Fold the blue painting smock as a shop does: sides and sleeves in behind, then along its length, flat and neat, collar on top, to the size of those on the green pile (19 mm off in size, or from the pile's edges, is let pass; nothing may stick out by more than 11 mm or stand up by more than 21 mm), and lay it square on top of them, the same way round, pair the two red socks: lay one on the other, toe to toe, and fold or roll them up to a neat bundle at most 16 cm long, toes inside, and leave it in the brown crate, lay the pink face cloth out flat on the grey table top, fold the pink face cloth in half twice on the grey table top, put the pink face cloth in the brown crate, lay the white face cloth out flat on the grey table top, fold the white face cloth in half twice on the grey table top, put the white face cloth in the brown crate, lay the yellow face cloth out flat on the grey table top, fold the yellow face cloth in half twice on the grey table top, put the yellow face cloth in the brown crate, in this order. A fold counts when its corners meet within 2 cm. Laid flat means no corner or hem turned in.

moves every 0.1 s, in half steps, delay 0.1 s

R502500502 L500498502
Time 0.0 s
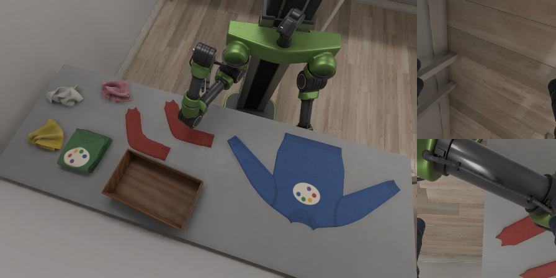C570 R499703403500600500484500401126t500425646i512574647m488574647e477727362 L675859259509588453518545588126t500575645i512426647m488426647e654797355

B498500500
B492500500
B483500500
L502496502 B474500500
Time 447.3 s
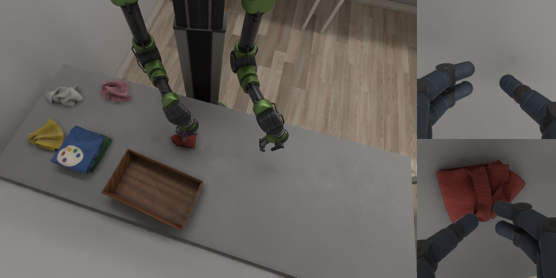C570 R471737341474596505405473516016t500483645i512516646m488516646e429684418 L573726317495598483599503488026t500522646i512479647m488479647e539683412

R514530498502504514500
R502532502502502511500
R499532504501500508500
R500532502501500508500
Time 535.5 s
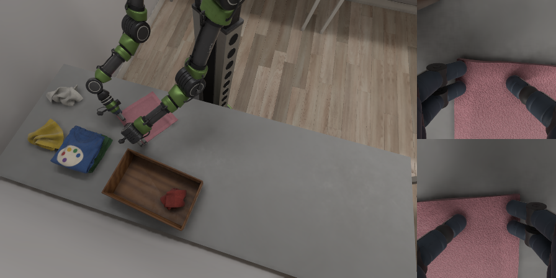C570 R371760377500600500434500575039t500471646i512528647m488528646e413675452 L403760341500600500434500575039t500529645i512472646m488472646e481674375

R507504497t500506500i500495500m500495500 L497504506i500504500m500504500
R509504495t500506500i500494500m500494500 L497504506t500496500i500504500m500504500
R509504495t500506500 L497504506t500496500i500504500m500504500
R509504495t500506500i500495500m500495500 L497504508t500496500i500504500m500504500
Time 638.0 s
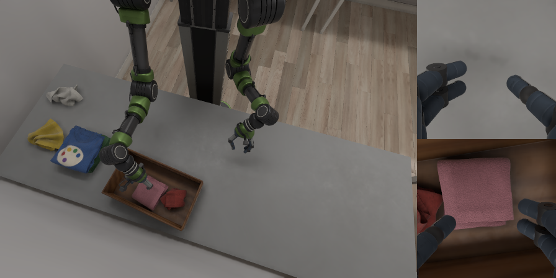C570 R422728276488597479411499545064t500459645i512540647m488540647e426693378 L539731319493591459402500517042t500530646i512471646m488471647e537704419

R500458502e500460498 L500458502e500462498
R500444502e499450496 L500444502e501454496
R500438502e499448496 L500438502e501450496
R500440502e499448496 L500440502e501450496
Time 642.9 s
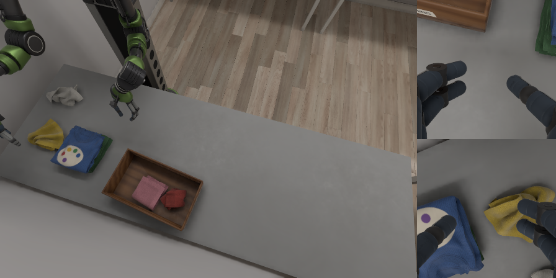C570 R283702322486597481416498554060t500461645i512538647m488538647e298667423 L405705351489591460404500527042t500530646i512471647m488471647e412677451

R474524591498506498500t500505500i500495500m500495500
R476524589500508500500t500505500i500496500m500495500
R479524588500508500500t500501500i500499500m500499500
R481526586500506500500t500506499i500495499m500495499
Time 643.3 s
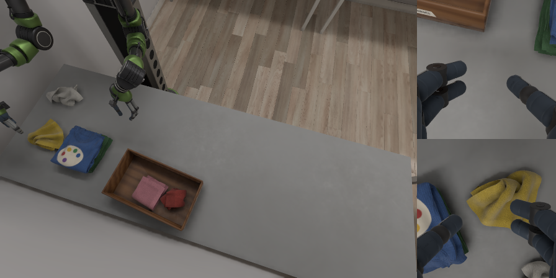C570 R278707340486597480419500558048t500467645i512531647m488532647e300674440 L404704351489591459404500527042t500530646i512471646m488471647e412677451

R479526588500506498500t500502500i500499500m500498500
R479526588500506500500t500505499i500496499m500495499
R477526587500508500500t500500501i500500501m500499500
R479530588502508498500m500501500
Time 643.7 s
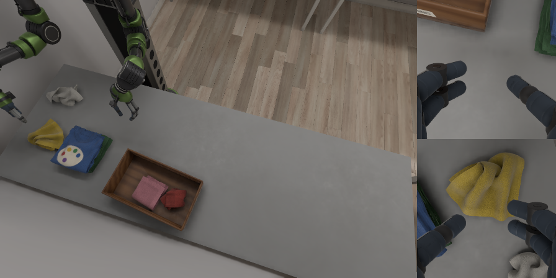C570 R274712355485597480421500561041t500470645i512529646m488529646e303677453 L404704351489591459404500527042t500530646i512471647m488471647e412677451

R481536588503508496500
R483542586505508495500t500499500i500501500m500501500
R485544587505510495500
R485544587505510495500
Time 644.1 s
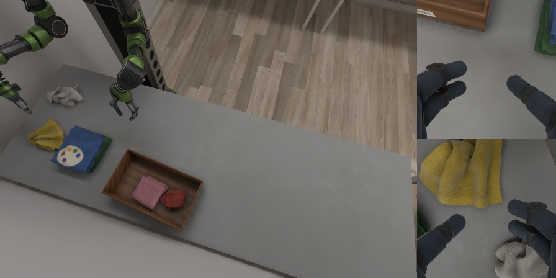C570 R271718369487598483424501565044t500469646i512530647m488530646e307678462 L404704351489591459404500527042t500530646i512471646m488471647e412677451

R483544588505510497500
R483544588507508497500
R483542588507508497500
R483542586505508495500
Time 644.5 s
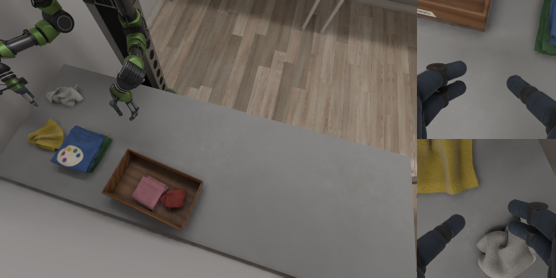C570 R268726384489598486428501569044t500469645i512530647m488530646e313678471 L404704351489591459404500527042t500530646i512471646m488471647e412677451

R485542585505508495500
R490540571510508492500
R494536558514508490500
R496534546517506487500
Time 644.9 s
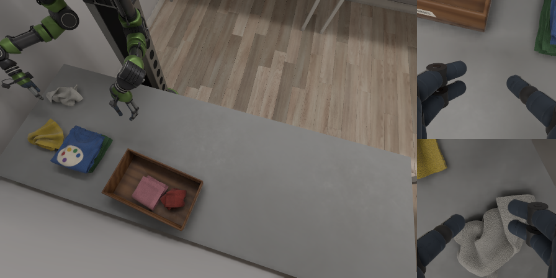C570 R265733398493599491431502573044t500469645i512530647m488530646e319677476 L404704351489591459404500527042t500530646i512471647m488471647e412677451

R497532542517506487500
R497522528512504490500
R500510514
hold
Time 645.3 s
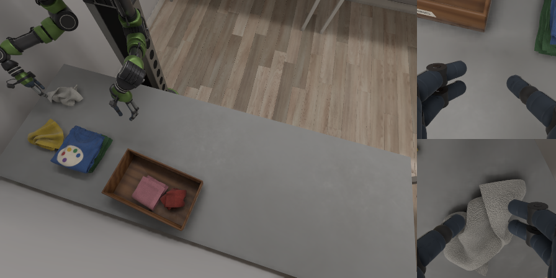C570 R265739405500600500434500575044t500469645i512530647m488530646e319678474 L404704351489591459404500527042t500530646i512471646m488471647e412677451

hold
hold
R495512505502506502500t500502500i500498500m500499500
R488528510504512503500t500506499i500495499m500496500
R485540514504518503500t500502500i500498500m500499500
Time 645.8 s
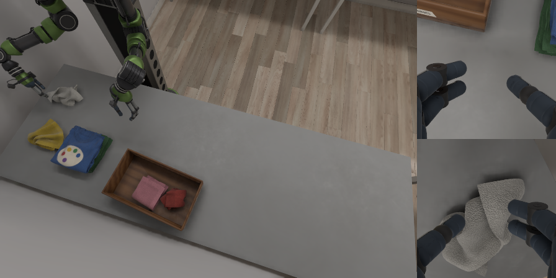C570 R264740405499600501435499576043t500469645i512530647m488530646e319678474 L404704351489591459404500527042t500530646i512471647m488471647e412677451

R483542513504518503500t500499500i500500499
R484540511505518505500i500502500
R486538512505516505500
R490534508504512503500
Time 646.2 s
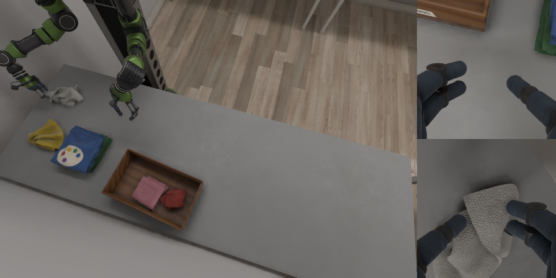C570 R261747408498600504444495583041t500470645i512529646m488528646e319678474 L404704351489591459404500527042t500530646i512471646m488471647e412677451

R495530505
R497526504
R502526502
R502520500
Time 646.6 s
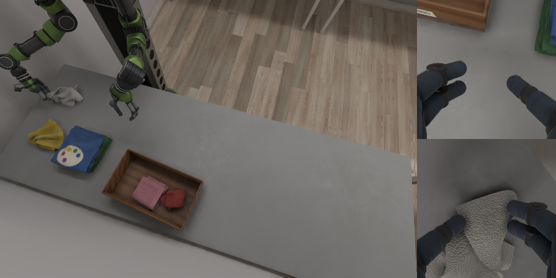C570 R260753408497600505448494585042t500470645i512529646m488529646e318678473 L404704351489591459404500527042t500530646i512471647m488471647e412677451

R505514497
R505510495
R505508495
R505508495
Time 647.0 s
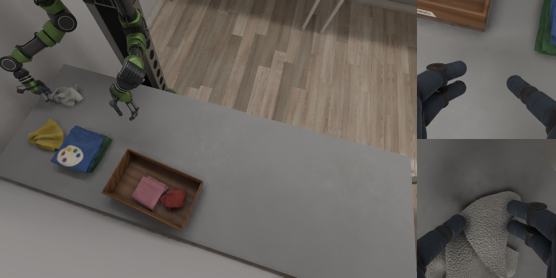C570 R261756408497600505447494585042t500470645i512529646m488529646e317678473 L404704351489591459404500527042t500530646i512471647m488471647e412677451

R503508494
R505508495
R505508495
R505508497
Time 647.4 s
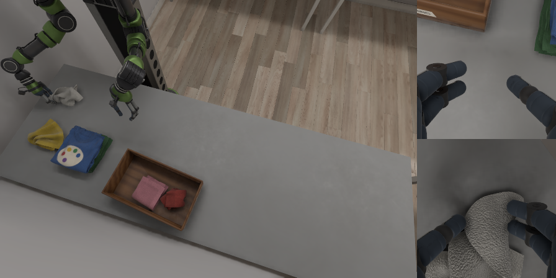C570 R261758406497600505447494585042t500470645i512529646m488529646e317678473 L404704351489591459404500527042t500530646i512471646m488471647e412677451

R502508498
R500506500
R500506500
hold
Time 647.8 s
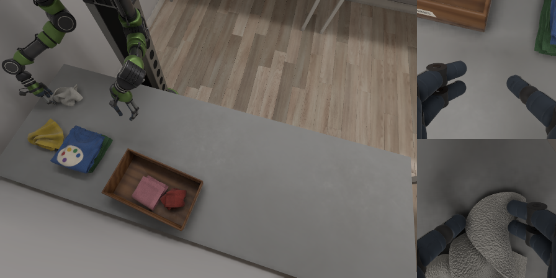C570 R262759406497600505448494585042t500470645i512529646m488529646e316678472 L404704351489591459404500527042t500530646i512471647m488471647e412677451

R502504500
R502504500498500500500m500499501
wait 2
R499502504t500504500i500496500m500496500
R499502508m500495500
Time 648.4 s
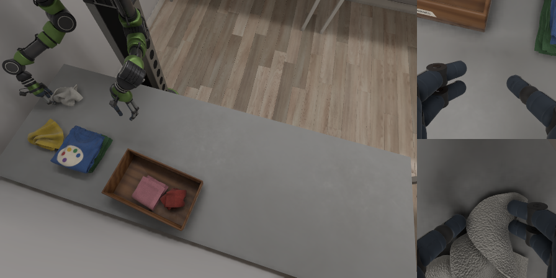C570 R262759406497600505448494585042t500470645i512529646m488529647e316678472 L404704351489591459404500527042t500530646i512471646m488471647e412677451

R496504510t500505500i500495500m500495500
R497504508t500504500i500495500m500495500
R497504508t500504500i500496500m500495500
R497502508t500504500i500496500m500495500
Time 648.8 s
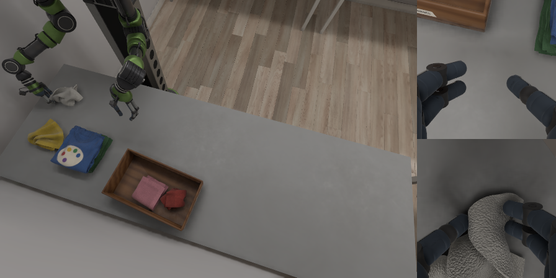C570 R261759407497600505448494585033t500475645i512524646m488525646e317678472 L404704351489591459404500527042t500530646i512471647m488471647e412677451

R496502510t500504500i500496500m500495500
R496502510t500505500i500496500m500496500
R496504510t500505500i500496500m500496500
R497504508t500505500i500497501m500496501
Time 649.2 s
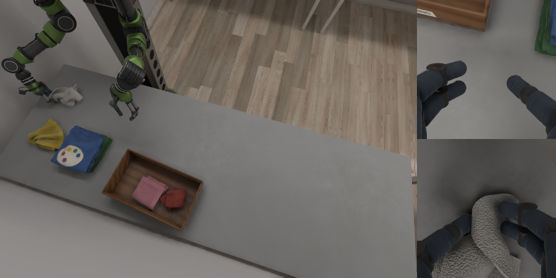C570 R260759408497600505448494585024t500479645i512520646m488520646e317678472 L404704351489591459404500527042t500530646i512471647m488471647e412677451

R496502510t500505500i500497501m500496501
R496502510t500505500i500497501m500496501
R496504510t500506499i500496500m500495500
R496504510t500507499i500496500m500495500
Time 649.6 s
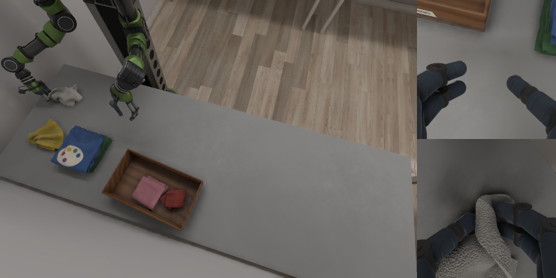C570 R260759409497600505448495585017t500482646i512515646m488516647e317678472 L404704351489591459404500527042t500530646i512471646m488471647e412677451

R496504510t500502499i500496500m500495500
R496504510i500496500m500495500
Ri500496500m500494500
R499504508i500496500m500494500
